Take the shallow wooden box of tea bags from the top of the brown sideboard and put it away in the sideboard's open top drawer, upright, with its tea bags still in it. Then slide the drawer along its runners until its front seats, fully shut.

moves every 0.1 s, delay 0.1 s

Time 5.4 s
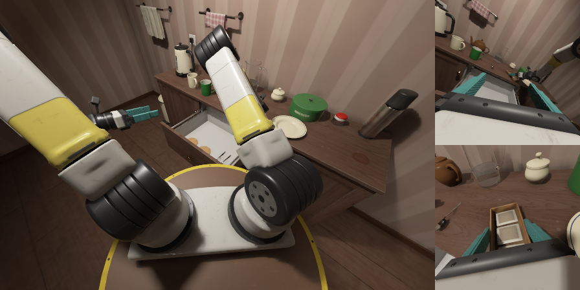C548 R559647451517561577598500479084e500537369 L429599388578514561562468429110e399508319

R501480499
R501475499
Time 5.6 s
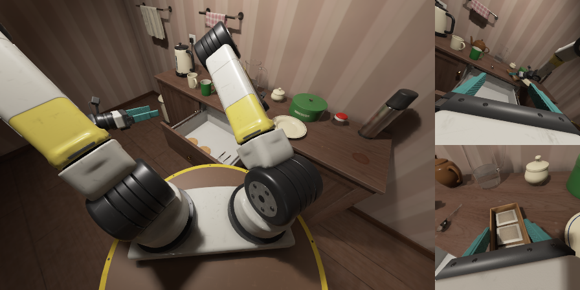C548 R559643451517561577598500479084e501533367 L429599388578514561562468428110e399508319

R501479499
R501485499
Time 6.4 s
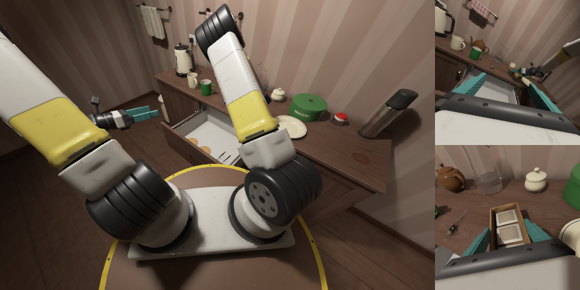C548 R559636451517561577598500479084e502527364 L429599388578514561562468429110e399508319

R486500498500495500500
R473500497500491500500
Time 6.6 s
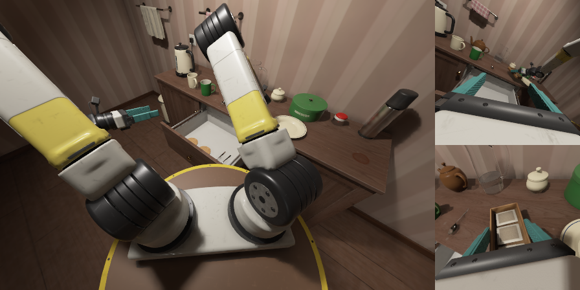C548 R556636451514561578598500482084e501527364 L429599388578514561562468429110e399508319

R460501496500487501500
R452501496500485501500e489499494
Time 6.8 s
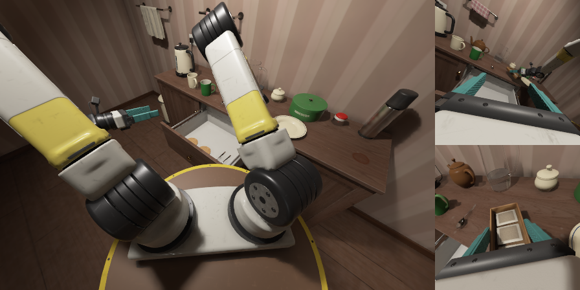C548 R547636450507561579600500492084e499526362 L429599388578514561562468429110e399508319

R448501495500483500500
R446502494500482500500
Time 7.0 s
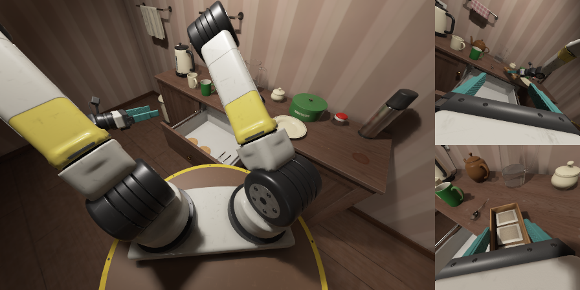C548 R535637449497562579600500504084e496525360 L429599388578514561562468429110e399508320

R446501495500483501500
R446501495500483500500
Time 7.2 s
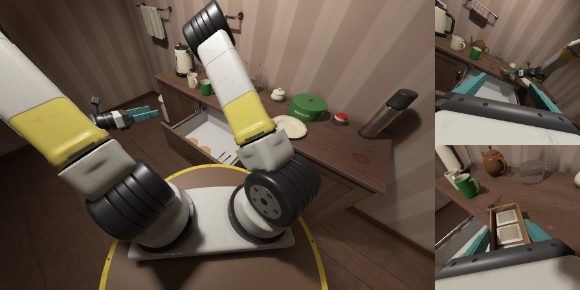C548 R523637448486562578598500518084e494525359 L429599388578514561562468428110e399508320

R446501494500482500500e489502495
R447501493500483501500e489503496
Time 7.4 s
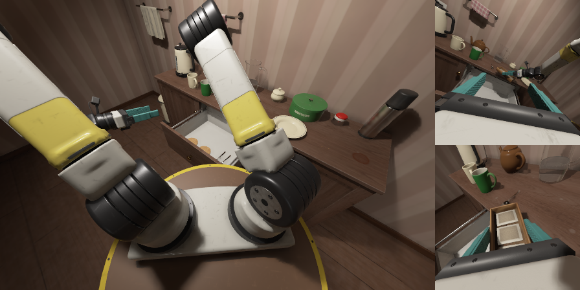C548 R511638447476562575595499531084e492525357 L429599388578514561562468429110e399508320

R447502493500483501500e491503497
R447505493500483500500e491506499
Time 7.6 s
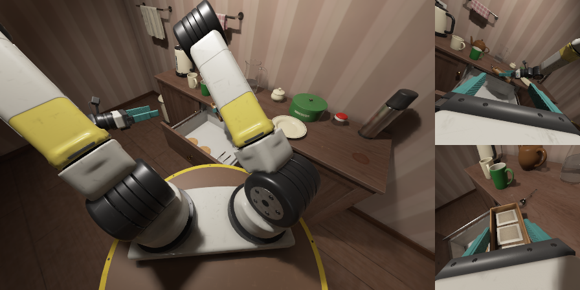C548 R499638445466562571590500543084e489525356 L429599388578514561562468429110e399508320

R449510493500483500500e491511502
R457520494500486501500e490521508
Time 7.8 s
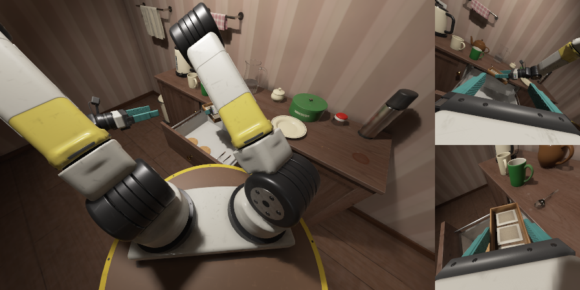C548 R487641444457562566584500554084e487527356 L429599388578514561562468429110e399508320

R468532496500489501500
R484542498501494500500
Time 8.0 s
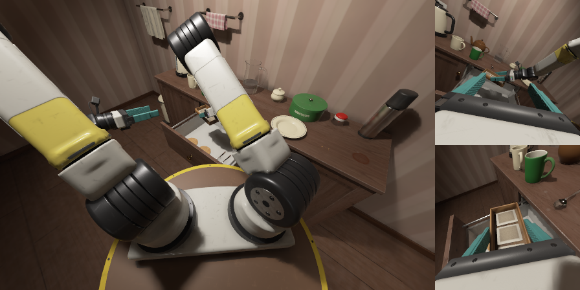C548 R479648443451562562579500562084e485533359 L429599388578514562562468429110e399508320

R498548501501498500500e494545519
R506549506e499548520
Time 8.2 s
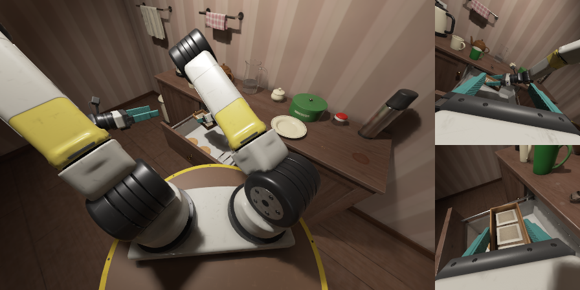C548 R478659444450562561578500563084e483543363 L429599388578514562562468429110e399508319

R511548509e505548520
R514547512e509548519
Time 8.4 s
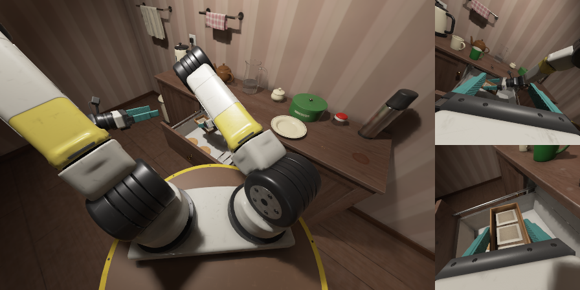C548 R480670446450561561577500563084e484554367 L429599388578514562562468429110e399508319

R516546515e513548518
R516544516e516547516
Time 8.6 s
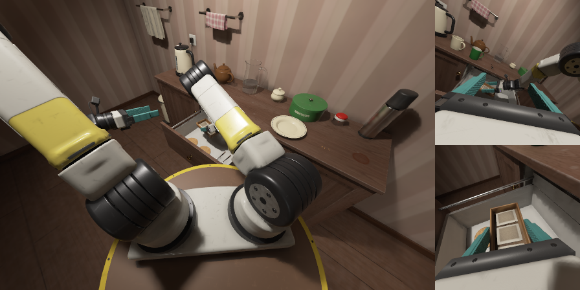C548 R483681449450561561577500563084e487564371 L429599388578514562563469429110e399508319

R515542514e517545513
R511538509e514540508
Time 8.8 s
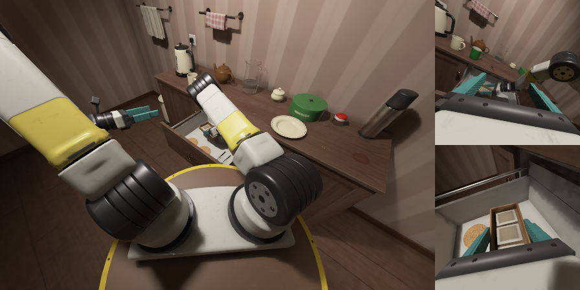C548 R486690453450561561577500563084e491574374 L429599388578514562563469429110e399508319

R506532505e510533504
R503523502e506525502
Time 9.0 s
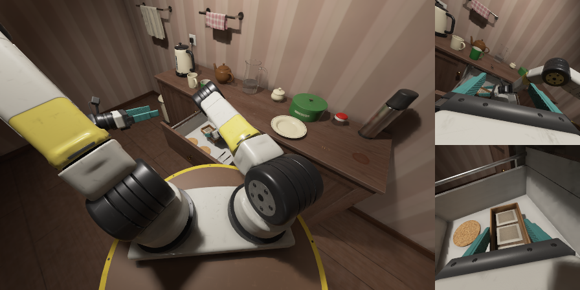C548 R487698454450561561577500563084e493581375 L429599388578514562562469429110e399508319

R503516500
R501510499
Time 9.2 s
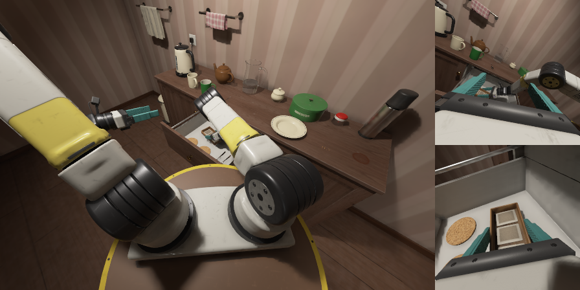C548 R487702454450561561578500563084e494585375 L429599388578514561562469429110e399508319

R500506499
hold
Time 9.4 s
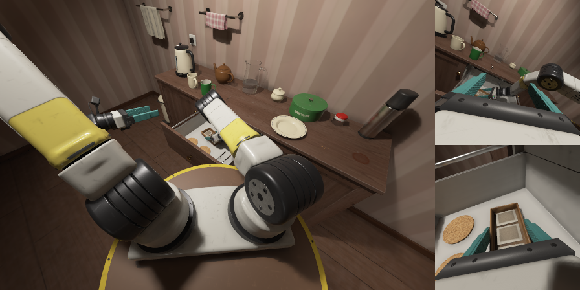C548 R487703454450561561578500563084e494586375 L429599388578514561562469428110e399508319

hold
R501499499
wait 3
R501499500500500500522
hold
hold
